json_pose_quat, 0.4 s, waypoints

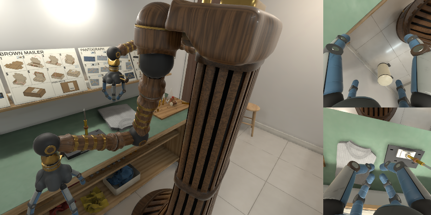R 558 7 285, 0 1 -100, 70 72 1, 28, tips 0 -24 179, 24 0 179, 0 23 179, -24 0 179. L 305 550 68, 0 0 -100, 0 -100 0, 195, tips 0 110 179, 110 0 179, 0 -110 179, -110 0 179. Base. Camera -283 774 791, 47 -76 -45, -82 -56 10
{"right": {"position": [0.558, 0.007, 0.285], "rotation": [0.003, -0.376, -0.926, -0.007], "gripper": 0.028, "thumb": [0.000, -0.024, 0.179], "index": [0.024, 0.000, 0.179], "middle": [0.000, 0.023, 0.179], "ring": [-0.024, 0.000, 0.179]}, "left": {"position": [0.305, 0.550, 0.068], "rotation": [0.000, 1.000, 0.000, -0.001], "gripper": 0.195, "thumb": [0.000, 0.110, 0.179], "index": [0.110, 0.000, 0.179], "middle": [0.000, -0.110, 0.179], "ring": [-0.110, 0.000, 0.179]}, "base": [0.000, 0.000, 0.000]}

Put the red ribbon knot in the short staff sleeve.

{"right": {"position": [0.548, -0.156, 0.254], "rotation": [0.002, -0.319, -0.948, -0.003]}, "left": {"position": [0.305, 0.548, 0.067], "rotation": [-0.001, 1.000, 0.000, -0.001]}}
